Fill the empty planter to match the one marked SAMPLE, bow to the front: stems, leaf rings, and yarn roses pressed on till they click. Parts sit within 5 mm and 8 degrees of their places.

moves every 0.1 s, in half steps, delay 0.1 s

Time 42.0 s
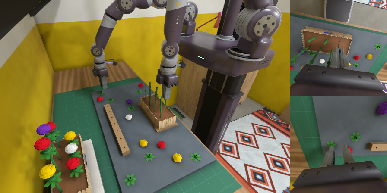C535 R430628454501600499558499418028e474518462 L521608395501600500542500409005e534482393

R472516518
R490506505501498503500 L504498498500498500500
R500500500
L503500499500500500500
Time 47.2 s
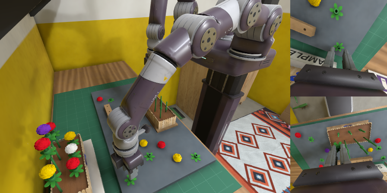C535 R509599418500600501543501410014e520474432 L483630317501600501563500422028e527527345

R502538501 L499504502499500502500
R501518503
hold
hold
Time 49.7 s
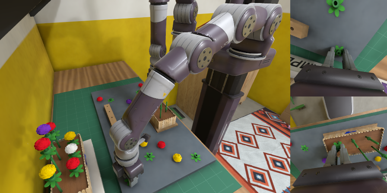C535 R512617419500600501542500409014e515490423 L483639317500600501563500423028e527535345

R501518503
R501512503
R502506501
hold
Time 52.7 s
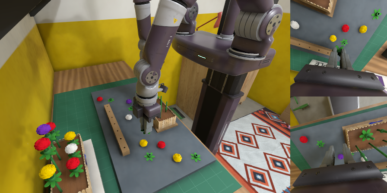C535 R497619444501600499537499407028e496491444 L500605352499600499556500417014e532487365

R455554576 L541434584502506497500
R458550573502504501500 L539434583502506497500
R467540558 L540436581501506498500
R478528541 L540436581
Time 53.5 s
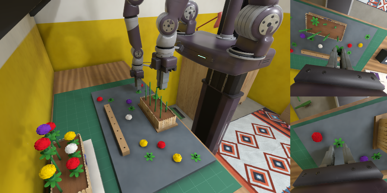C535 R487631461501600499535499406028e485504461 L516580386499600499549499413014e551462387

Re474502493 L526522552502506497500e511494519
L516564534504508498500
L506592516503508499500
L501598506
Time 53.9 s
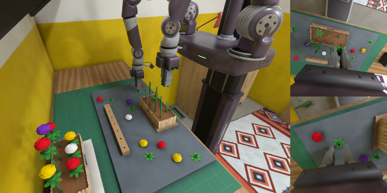C535 R487631460500600499535499406028e482504460 L519591394501600500544499410014e545469392

L503580499499504502500
L504556501
L504528501
hold
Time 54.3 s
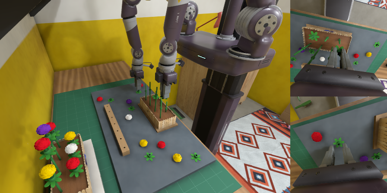C535 R487631460500600499535499406028e482504460 L519604394500600499543499410014e538479393

hold
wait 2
L503500499
R504498498 L502500497
L502500497e482500495
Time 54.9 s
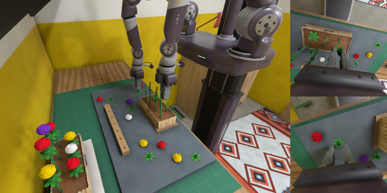C535 R487631460501600499535499406028e482504460 L519604394500600499543499410014e538479393

hold
L503500499
hold
R503500499 L504500501
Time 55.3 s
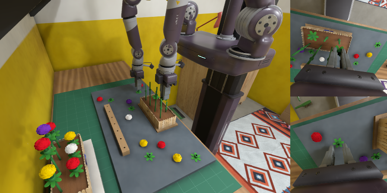C535 R487631460501600499535499406028e482504460 L519604393500600499543499410014e536479393

R503512499502502501500 L511508505
R503526499 L519516508
R503534499 L519518508
R502534501 L516514505
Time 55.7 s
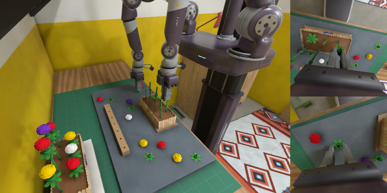C535 R487636460500600500534500406028e481509459 L522607395500600499543499410014e536481394

R503520502 L508514503
R504506501 L504516501
R503498499501500503500 L504520501
L503522499
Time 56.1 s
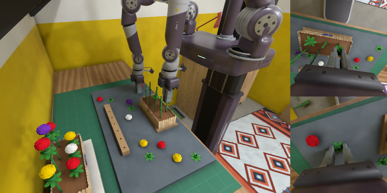C535 R487639460500600500534500406028e481512459 L523611395500600499543499410014e535485394

L503526499
L503530499
L503530499
L503528499
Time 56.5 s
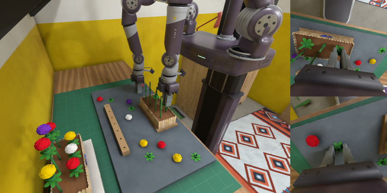C535 R487639460499600500534501406028e481512459 L523617395500600499543499410014e534491394

L503520499
L501512498
L500504500
L503502499
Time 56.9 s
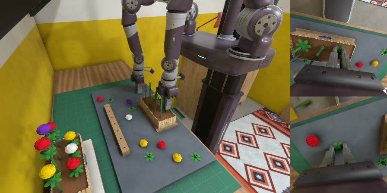C535 R487639460499600500534501406028e481512459 L523620395500600499543499410014e534494394

hold
L503500499
R501498498500500500472 L503500499500500500514
hold
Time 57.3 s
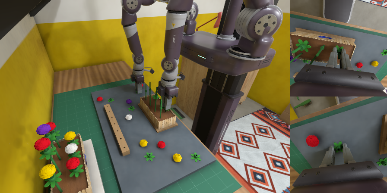C535 R487639460499600500534501406015e481512459 L523620395500600499543499410023e534494394

hold
hold
R503494499 L503496499
R504478498 L503480499
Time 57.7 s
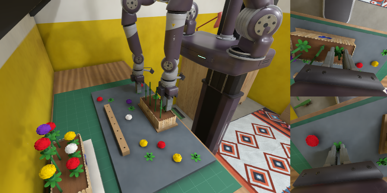C535 R487638460499600500534501406014e481511459 L523620395500600499543499410028e534494394

R507456493 L503462499
R515432477500498500500 L503442499
R524416456 L504434493502496501500
R532412440499498497500 L516448472502490501500
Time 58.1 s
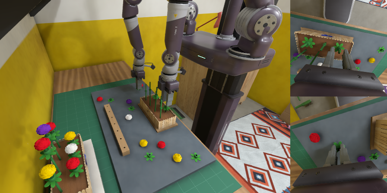C535 R489626456499600501535501406014e486498454 L523610395499600499544500410028e536484394

R538414431499496497500 L528476446501484498500
R541418426 L534504426501482498500
R540420424498498499500e543454471 L540524414501480498500e519524427
R540422424e574428460 L542536410500480500500e537536424
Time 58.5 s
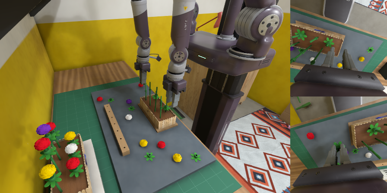C535 R497609441499600500537500407014e499481442 L529609381500600500554500416028e537483382

R540422424499498497500e574428460 L540538414500482500500e547542428
R544424426499496497500e571434468 L538538415500484500500e545542431
R540426428e574440481 L536538416500484500500
R539426425 L536544416498484499500
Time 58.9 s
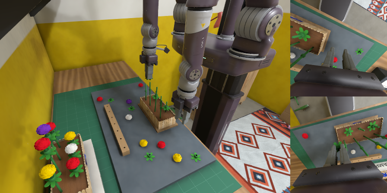C535 R505593426500600500538500408014e514467436 L537618363500600501564501423028e542491364

R540424424500498500500 L535542413497484501500
R541436426501496498500 L537540414497482501500
R539458430499496497500 L536540419498484499500
R529504445 L528532432498488499500
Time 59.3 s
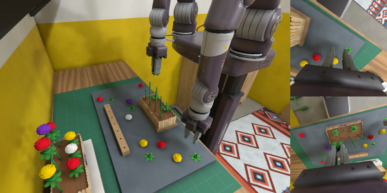C535 R512581411499600501540501408014e528460435 L545628346500600501573501431028e550501349

R518550464498498499500 L517522452498490499500
R508586484498496499500 L507510474
R503600495 L504502491
R502586504
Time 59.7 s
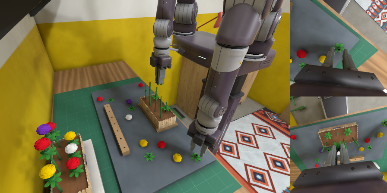C535 R514596405500600501542501409014e524471423 L548631339500600501576501435028e553504344

R502562504
R502534504
L501498503
hold
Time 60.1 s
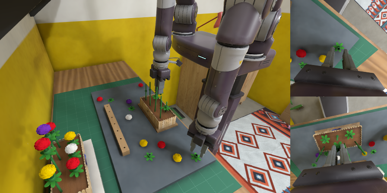C535 R515604406500600500542500409014e522478419 L548631339500600501576500435028e553504344

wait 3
L501498503
R499500504 L501498506
hold
hold
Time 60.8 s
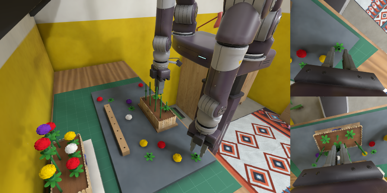C535 R514605406500600500541500409014e521479419 L547631339500600501576500435028e553504345

R501498503500498500500
hold
R505502503 L502504501
R513510509 L500518500499498502500
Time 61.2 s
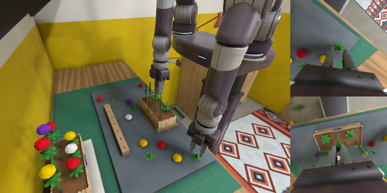C535 R515605406500600500542500409014e522479419 L547631339500600501576500435028e553504345

R518516512 L502532501
R515514510 L502536501498498499500
R510514507 L502528501
R506516506 L501512503
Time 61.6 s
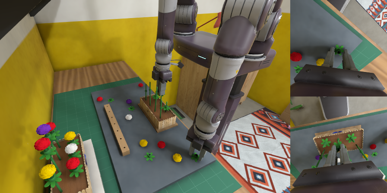C535 R517608407500600500542500409014e522481417 L548638339500600500577500436028e554512346

R502518504 L501502503499500502500
R501520503
R502524501
R502528501
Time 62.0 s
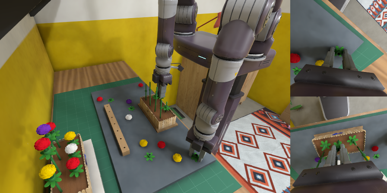C535 R518613408500600500542500409014e521486415 L548639339500600500577500436028e554512346

R501530503
R501530503
R499526504
R499516502
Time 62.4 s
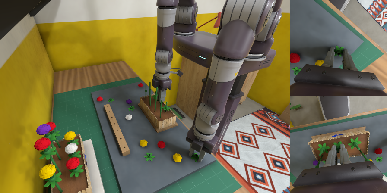C535 R518619408500600500542500409014e520492412 L548639339500600500577500436028e554512346

R501508503
hold
hold
R501502503500500500514 L501498503500500500472
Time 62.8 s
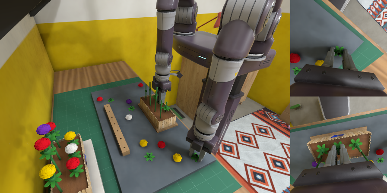C535 R518620408500600500542500409014e520493412 L548639339500600500577500436028e554512346

hold
hold
hold
R502496501 L501496503
R502480501 L501480503500502500500
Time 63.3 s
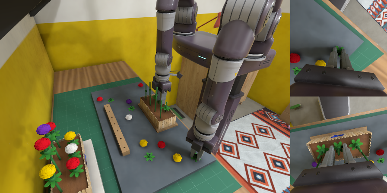C535 R518621408500600500542500409028e520493412 L548639339500600500577500436014e554512346

R501460503 L496462507500504500500
R499432504500496500500e515438536 L485442523500510500500
R499410504500492500500e525422557 L471426541500514500500
R497398505500482500500 L460422555500518500500
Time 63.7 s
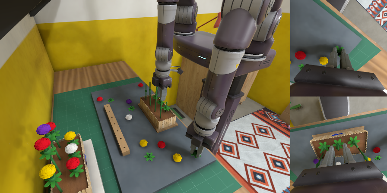C535 R517610407500600500544500410028e523481419 L545630341500600500573500432014e552501350

R490396508500472500500 L453426565500518500500
R476404508500466500500 L450434570501518498500
R460416510503464499500 L447438570503518499500
R440438516503464499500 L446440572503518499500
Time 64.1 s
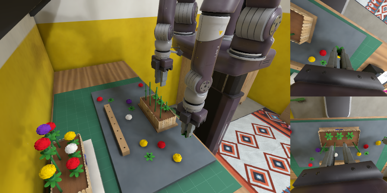C535 R514590409500600499561499421028e526466432 L535614354500600499564499423014e544487362

R423462519502464501500 L446442572502516501500
R411494523502466501500 L446444575502516501500
R405520524502468501500 L446444575503518499500
R408544524502468501500 L445446574503518499500
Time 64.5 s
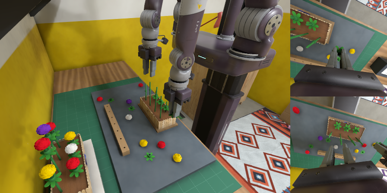C535 R498584412501600500579499438028e517466437 L523602368500600499554499416014e540476375

R418562520501466503500 L445452569503518499500
R434580517501466503500 L457468555501516498500
R451592513501466503500 L470486538500512500500
R468600508501466503500 L487498520502506501500
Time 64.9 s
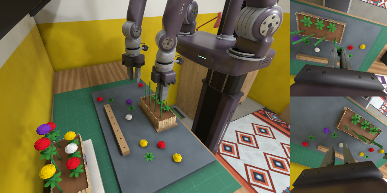C535 R482599416502600500591499459028e503480434 L513594381501600499544499410014e540473384

R481604504499468504500
R491606503499470504500 L502498501
R496602502499474502500
R501582503499478502500
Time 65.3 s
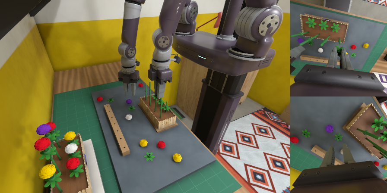C535 R478620416501600500598499481028e495499430 L511594383500600500543500409014e540473385

R502558501499484502500
R503530499499492502500
hold
R503500502
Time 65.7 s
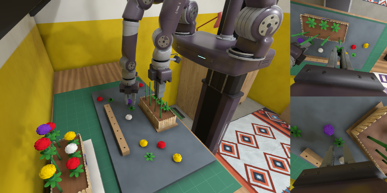C535 R478631416501600500599499490028e493506429 L511594383500600500543500409014e540473385

hold
R502500501
hold
L503500499
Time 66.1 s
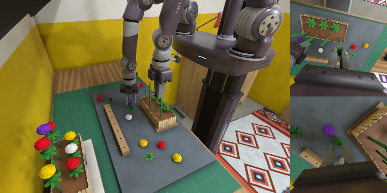C535 R478631417500600500599499490028e493506429 L511594383500600500543500409014e540473385

hold
hold
hold
R503514502 L511508505
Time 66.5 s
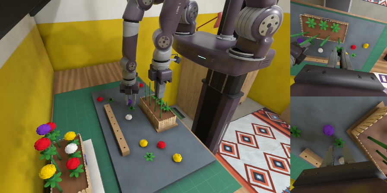C535 R478631417500600500599500490028e493506429 L512594382500600500543500410014e540473384

R506528502501498503500 L519516508
R506536502 L519518508
R503534499 L511514505
R502522501 L508514503
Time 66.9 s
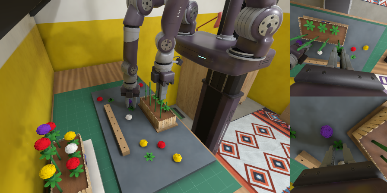C535 R479638417500600500600500491028e493513427 L515598384500600500543500410014e539475385

L504518501
L503520502
L502522501
L502526501
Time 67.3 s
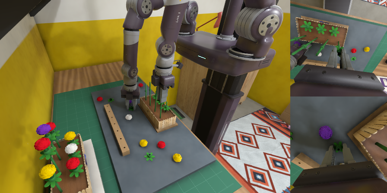C535 R479639417499600500600501491028e492513427 L515602384500600500543500410014e536478385

L502530501
L502530501
L502526501
L502520501
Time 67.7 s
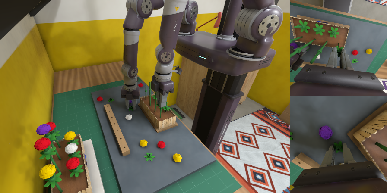C535 R479639417499600500600501491028e493513427 L515609384500600500543500410014e533484385

L502514501
hold
hold
hold
hold
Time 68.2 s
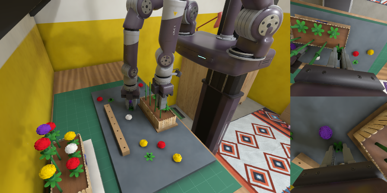C535 R479639417499600500600501491028e492513427 L515610384500600500543500410014e532485385

hold
hold
R503498499
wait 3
R500498500500500500472 L502500501500500500514
hold
hold
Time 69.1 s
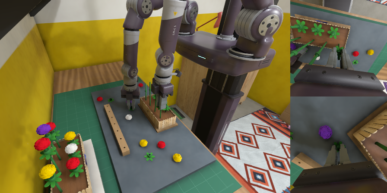C535 R479639417499600500600501491014e493513427 L515611384500600500543500409028e532485385

hold
R502490501500502500500 L503490499
R502474501500506500500 L503472499
R504456501500516500500 L503450499
R504440501500528500500 L503432499
